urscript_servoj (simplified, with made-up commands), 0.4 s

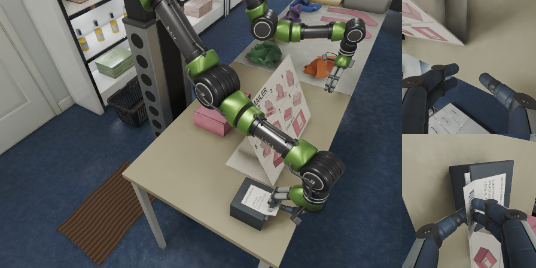R joints 13 40 46 2 -80 165, 602 -358 849, -57 -2 -82, -82 -4 57, 0, tips 0 -4 144, 12 11 146, -12 11 147. L joints 14 21 77 -2 -98 -106, 579 262 864, -3 -62 -79, 3 79 -62, 30, tips 0 24 146, 12 -23 147, -12 -23 147. Torso joints 664. Base. Camera 663 -795 1597, -41 55 -73, 83 55 -5
right: servoj([0.2255, 0.6900, 0.7944, 0.0265, -1.4000, 2.8719])
right: rq_move(255)
right: set_thumb([0.000, -0.004, 0.144])
right: set_index([0.012, 0.011, 0.146])
right: set_middle([-0.012, 0.011, 0.147])
left: servoj([0.2419, 0.3703, 1.3516, -0.0304, -1.7131, -1.8564])
left: rq_move(195)
left: set_thumb([0.000, 0.024, 0.146])
left: set_index([0.012, -0.023, 0.147])
left: set_middle([-0.012, -0.023, 0.147])
set_torso([0.664])
set_base([0.000, 0.000, 0.0000])

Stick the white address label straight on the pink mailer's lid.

right: servoj([0.2263, 0.6702, 0.8579, 0.0269, -1.4404, 2.8720])
right: set_thumb([0.000, 0.008, 0.137])
right: set_index([0.012, -0.002, 0.140])
right: set_middle([-0.012, -0.003, 0.141])
left: servoj([0.2419, 0.3710, 1.3504, -0.0305, -1.7127, -1.8564])
left: rq_move(196)
left: set_index([0.012, -0.023, 0.146])
left: set_middle([-0.012, -0.023, 0.146])
